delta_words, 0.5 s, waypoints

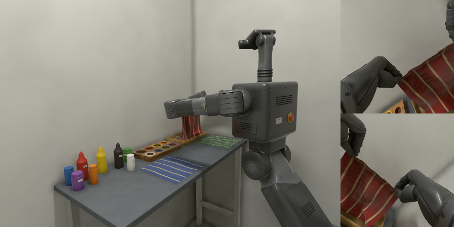R 219 226 1595, -44 87 23, -76 -49 43, 0, tips 10 49 120, 18 54 125, 3 56 126, -13 48 122, -27 51 109. L 80 225 1460, -34 87 36, 61 50 -62, 0, tips 16 -43 125, 22 -51 126, 3 -46 124, -13 -47 121, -28 -49 109. Base. Camera 448, 0 16 99, 100 3 0

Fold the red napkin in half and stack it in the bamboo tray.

R left 20 down 29 away 20 tipaway 1 cw 1t508521489i501483493m502489495r500500500l500500500 L left 15 down 29 away 9 tipaway 0t504467481i497522490m502506497l501499500 B500500500
